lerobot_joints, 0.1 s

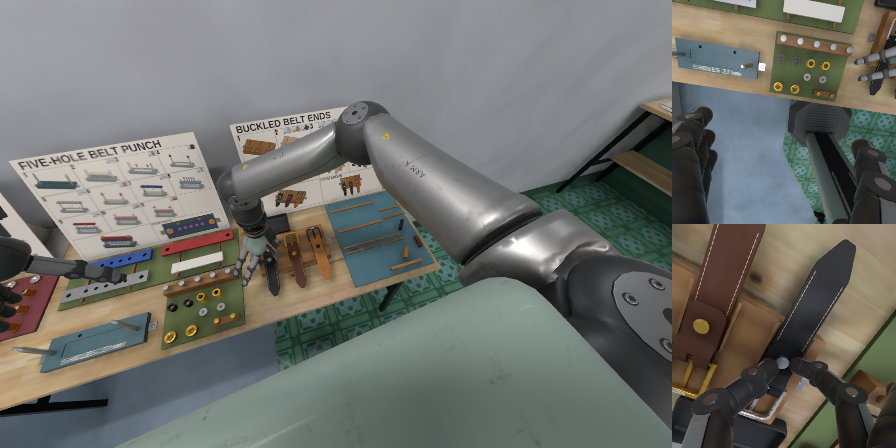R joints 90 -1 -117 76 -62 8 51, 514 51 56, -3 4 -100, -48 88 5, 10, tips 0 -15 145, 23 102 129, 0 13 147, -23 100 131. L joints 153 60 -136 128 -84 29 -123, 400 339 346, 0 0 -100, 0 -100 0, 126, tips 0 76 145, 23 -74 147, 0 -74 147, -23 -74 147. Torso joints 787. Base. Head -22 54. Camera 123 -25 704, 54 -22 -81, -37 -93 0
{"right_j1.pos": 90.1, "right_j2.pos": -1.4, "right_j3.pos": -117.0, "right_j4.pos": 76.2, "right_j5.pos": -61.7, "right_j6.pos": 8.2, "right_j7.pos": 50.7, "right_grip.pos": 8, "right_thumb_x.pos": 0.0, "right_thumb_y.pos": -14.7, "right_thumb_z.pos": 144.9, "right_index_x.pos": 23.0, "right_index_y.pos": 102.4, "right_index_z.pos": 129.1, "right_middle_x.pos": 0.0, "right_middle_y.pos": 13.0, "right_middle_z.pos": 146.7, "right_ring_x.pos": -23.0, "right_ring_y.pos": 100.0, "right_ring_z.pos": 131.3, "left_j1.pos": 153.0, "left_j2.pos": 60.4, "left_j3.pos": -135.6, "left_j4.pos": 127.6, "left_j5.pos": -83.8, "left_j6.pos": 28.7, "left_j7.pos": -123.1, "left_grip.pos": 100, "left_thumb_x.pos": 0.0, "left_thumb_y.pos": 75.7, "left_thumb_z.pos": 144.9, "left_index_x.pos": 23.0, "left_index_y.pos": -74.0, "left_index_z.pos": 146.6, "left_middle_x.pos": 0.0, "left_middle_y.pos": -74.0, "left_middle_z.pos": 146.6, "left_ring_x.pos": -23.0, "left_ring_y.pos": -74.0, "left_ring_z.pos": 146.6, "t1.pos": 786.9, "forward.pos": 0.0, "left.pos": 0.0, "turn_left.pos": 0.0, "pan.pos": -22.0, "tilt.pos": 54.0}

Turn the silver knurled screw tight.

{"right_j1.pos": 92.9, "right_j2.pos": -3.4, "right_j3.pos": -121.9, "right_j4.pos": 76.1, "right_j5.pos": -57.9, "right_j6.pos": 12.7, "right_j7.pos": 26.1, "right_grip.pos": 8, "right_thumb_x.pos": 0.0, "right_thumb_y.pos": -14.5, "right_thumb_z.pos": 145.1, "right_index_x.pos": 23.0, "right_index_y.pos": 102.9, "right_index_z.pos": 128.5, "right_middle_x.pos": 0.0, "right_middle_y.pos": 12.7, "right_middle_z.pos": 147.1, "right_ring_x.pos": -23.0, "right_ring_y.pos": 101.5, "right_ring_z.pos": 129.7, "left_j1.pos": 153.0, "left_j2.pos": 60.5, "left_j3.pos": -135.6, "left_j4.pos": 127.6, "left_j5.pos": -83.8, "left_j6.pos": 28.7, "left_j7.pos": -123.1, "left_grip.pos": 100, "left_thumb_x.pos": 0.0, "left_thumb_y.pos": 75.7, "left_thumb_z.pos": 144.9, "left_index_x.pos": 23.0, "left_index_y.pos": -74.0, "left_index_z.pos": 146.6, "left_middle_x.pos": 0.0, "left_middle_y.pos": -74.0, "left_middle_z.pos": 146.6, "left_ring_x.pos": -23.0, "left_ring_y.pos": -74.0, "left_ring_z.pos": 146.6, "t1.pos": 786.9, "forward.pos": 0.0, "left.pos": 0.0, "turn_left.pos": 0.0, "pan.pos": -21.8, "tilt.pos": 54.1}
